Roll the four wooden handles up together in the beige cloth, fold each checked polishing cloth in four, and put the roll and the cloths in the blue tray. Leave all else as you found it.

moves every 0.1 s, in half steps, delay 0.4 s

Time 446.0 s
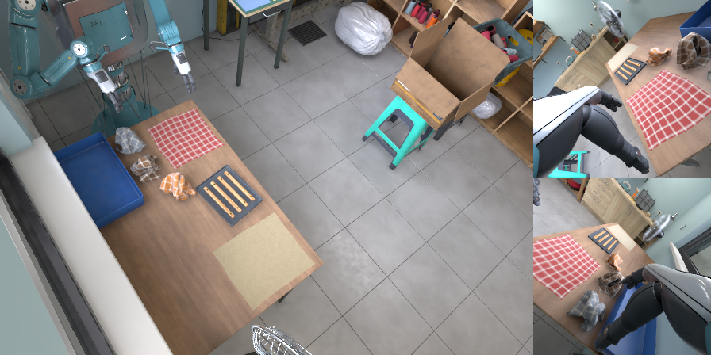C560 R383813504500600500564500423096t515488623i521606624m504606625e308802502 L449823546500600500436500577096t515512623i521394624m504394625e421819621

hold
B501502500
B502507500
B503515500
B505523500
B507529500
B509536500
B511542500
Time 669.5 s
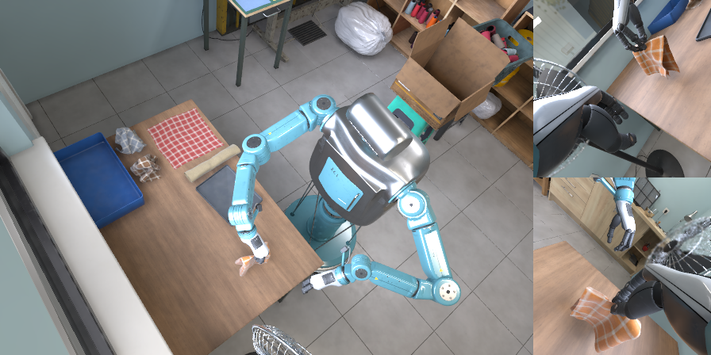C560 R535837357501600500562500422000t515537626i521550625m505551625e529793444 L587846332484599494593517531030t515476624i522431625m504430625e688800322

hold
hold
R492500505498506499500
R482498510497512498500
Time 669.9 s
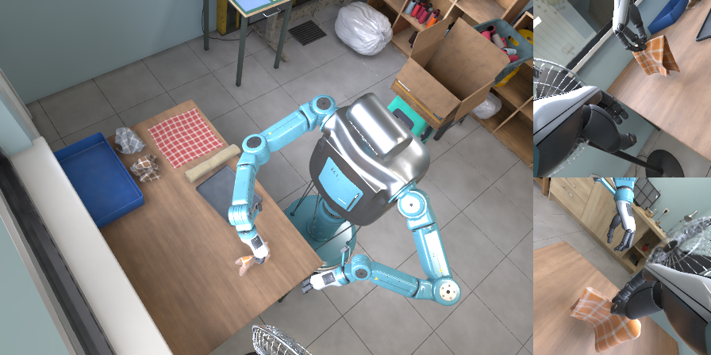C560 R535837357501600500562500422000t515537626i521550625m505551625e529793444 L587846332484599494593517531030t515476624i522431625m504430625e688800322

R477498514497516498500
R477498514497516501500
R477500514497516501500
R475500513497516498500
R473500514497516498500
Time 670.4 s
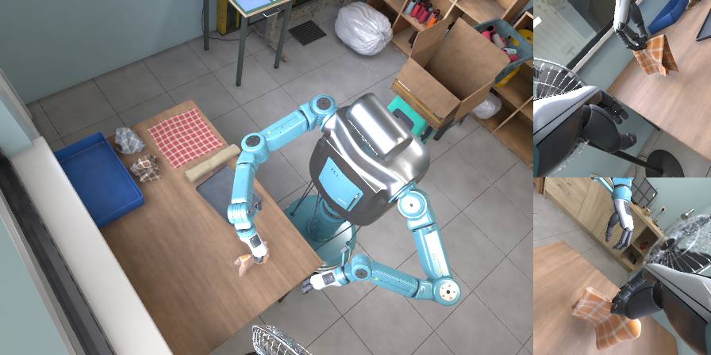C560 R533836358501600498557498418000t515537626i521550625m505551625e526794448 L587846332484599494593517531030t515476624i522431625m504430625e688800322

R470498514496518500500
R471498517496520500500
R468500518497520498500
R465500518495520497500
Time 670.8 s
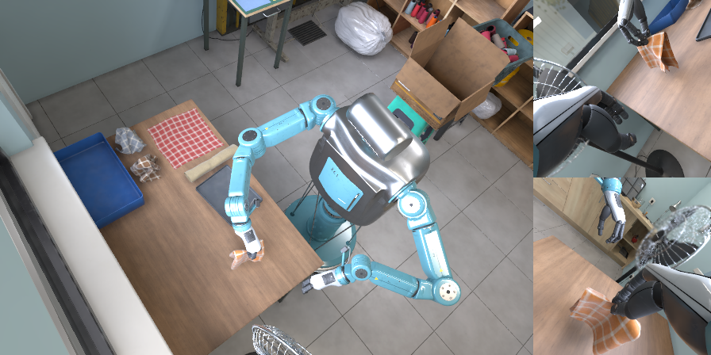C560 R528836361502600496547496412000t515537626i521550625m505551625e524795454 L587846332484599494593517531030t515476624i522431625m504430625e688800322

R463500517494522499500e488498535
R462498519494524499500
R461498521494524499500
R459500521495526497500
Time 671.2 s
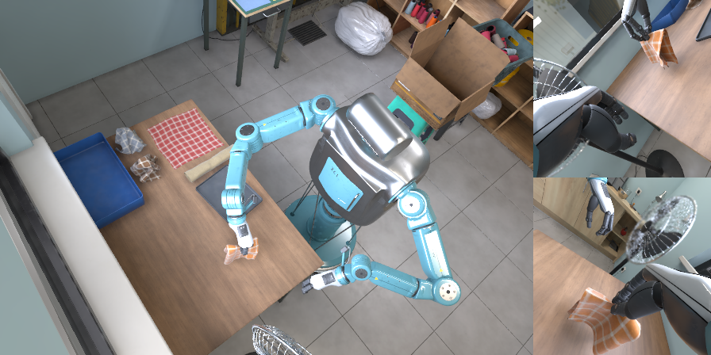C560 R521836365502600493534493406000t515537626i521550625m505551625e521796461 L587846332484599494593517531030t515476624i522431625m504430625e688800322

R457502520497526498500
R454502521494526501500
R453500523492528502500
R453500523491528504500
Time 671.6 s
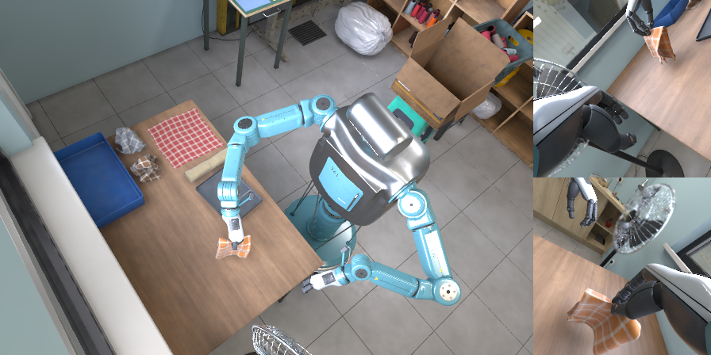C560 R513836369501599488516488402000t514537626i521550625m505551625e519796468 L587846332484599494593517531030t515476624i522431625m504430625e688800322

R451500522491528504500
R449502522491528504500
R449502522492528502500
R450502521492526502500
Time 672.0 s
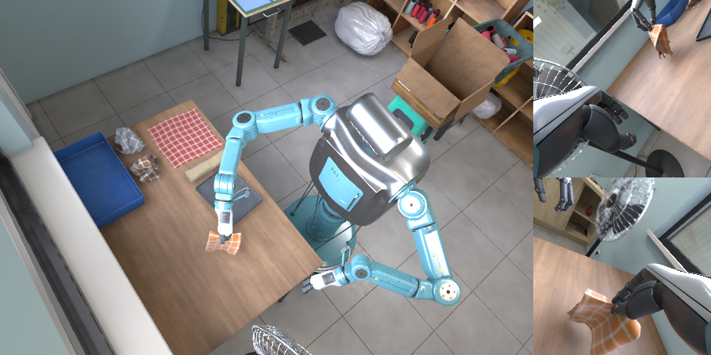C560 R501836374497598482494482402000t514537625i521550625m505551625e518797476 L587846332484599494593517531030t515476624i522431625m504430625e688800322

R450504521491526504500e498500522
R450504521491526504500
R450502521491526504500
R453502518493526503500
